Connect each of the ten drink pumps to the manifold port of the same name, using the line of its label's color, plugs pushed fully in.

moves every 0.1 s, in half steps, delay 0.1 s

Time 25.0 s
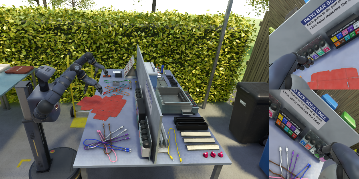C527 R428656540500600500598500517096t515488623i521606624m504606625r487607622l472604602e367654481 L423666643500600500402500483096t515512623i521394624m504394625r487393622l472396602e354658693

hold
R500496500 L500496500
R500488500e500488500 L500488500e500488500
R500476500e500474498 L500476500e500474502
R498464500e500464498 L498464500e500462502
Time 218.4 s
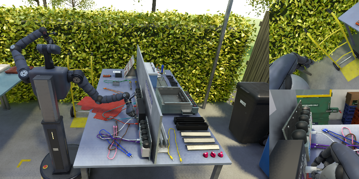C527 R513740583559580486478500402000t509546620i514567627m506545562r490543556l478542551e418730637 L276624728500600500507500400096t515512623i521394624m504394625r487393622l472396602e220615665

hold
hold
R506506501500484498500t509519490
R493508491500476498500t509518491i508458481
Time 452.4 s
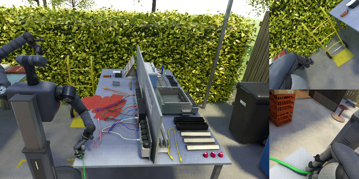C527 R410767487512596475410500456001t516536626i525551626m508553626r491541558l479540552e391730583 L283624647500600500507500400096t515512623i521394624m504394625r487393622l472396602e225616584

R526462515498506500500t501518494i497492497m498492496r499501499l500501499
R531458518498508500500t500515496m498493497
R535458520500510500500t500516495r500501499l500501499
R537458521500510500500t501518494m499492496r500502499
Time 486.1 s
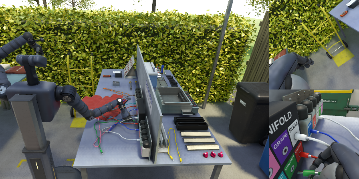C527 R504757591561579502503500400000t512536624i517558626m506546563r490544555l478542550e408732571 L283624647500600500507500400096t515512623i521394624m504394625r487393622l472396602e225615584

R502500500500504498500
R508498501501512496500i495485494
R511498504501516496500
R511498504499518496500
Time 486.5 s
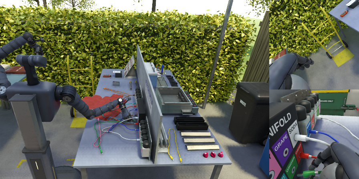C527 R505756591563578498497500400001t510536624i517557626m506546562r490544555l478542550e409731573 L283624647500600500507500400096t515512623i521394624m504394625r487393622l472396602e225616584

R510498502499516496500
Ri503482493m500500501
R502500500
R500500500t504517494i503481492
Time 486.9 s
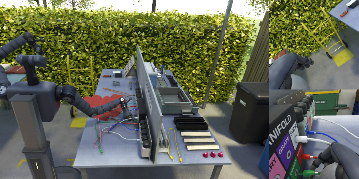C527 R507756591564577492488500401001t511536624i517558626m506546562r490544555l478542550e413728576 L283624647500600500507500400096t515512623i521394624m504394625r487393622l472396602e225616584

hold
hold
R498498500500504498500
R498496498500506498500
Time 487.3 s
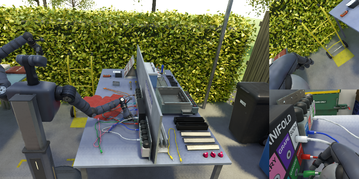C527 R507756591564576492488500401001t510535624i516557626m506546562r490544555l478542550e413728576 L283624647500600500507500400096t515512623i521394624m504394625r487393622l472396602e225616584

hold
hold
hold
R502500498500502500500
R506502499
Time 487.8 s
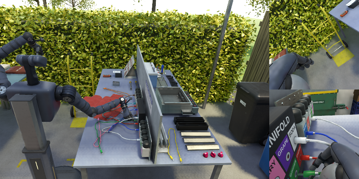C527 R507756591564576491486500401001t510535624i516557626m506546562r490544555l478542550e413727577 L283624647500600500507500400096t515512623i521394624m504394625r487393622l472396602e225616584

R508500499t504518494
R510500500
R510500500
R510500502
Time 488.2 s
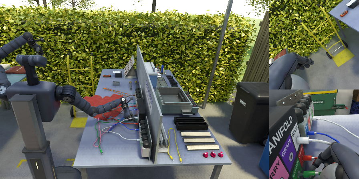C527 R509756591564576490485500401001t509535624i516557626m506546562r490544555l478542550e415726577 L283624647500600500507500400096t515512623i521394624m504394625r487393622l472396602e225616584

Rt504519494i503481492
Rt505523492i504477490
Rt506526490i505474487
Rt507529488i506471485
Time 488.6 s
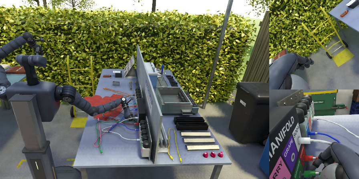C527 R509756591564576490485500401001t508536624i516557626m506546562r490544555l478542550e416726578 L282624647500600500507500400096t515512623i521394624m504394625r487393622l472396602e225616584

Rt507531486i506468483
Rt508534484i506466481
R503504505
R507504507
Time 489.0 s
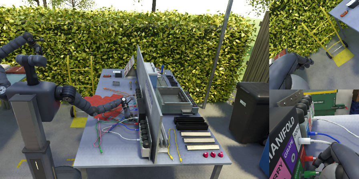C527 R509756591564576490485500401000t507537624i517556625m506546562r490544555l478542550e416726578 L283624647500600500507500400096t515512623i521394624m504394625r487393622l472396602e225616584

R511504508i506466480
R515504509
R515504509
hold
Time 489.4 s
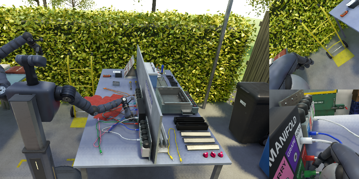C527 R511756591564576489484500401000t507537623i517557625m506546562r490544555l478542550e417724578 L282624647500600500507500400096t515512623i521394624m504394625r487393622l472396602e225616584

hold
R501506504502488500500t507525490i504473487
R495508503502480500500t502509498i501490497
R491512503500478502500t499500500i500501500
